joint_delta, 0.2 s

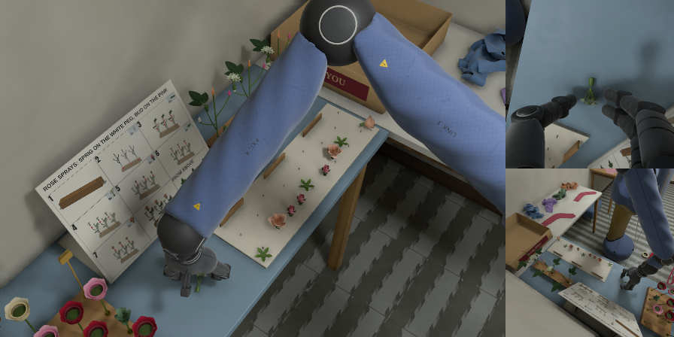R joints -45 131 9 102 -56 14 156, 640 -664 32, -12 -20 -97, 87 -49 -1, 44, tips 0 -34 177, 15 33 178, -15 33 178. Torso joints 623. Base. Camera 730 -60 1183, -22 -58 -78, -94 35 0

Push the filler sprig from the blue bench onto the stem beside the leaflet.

R496497500500504495500499t500500500i500500500m500500500 B500500500
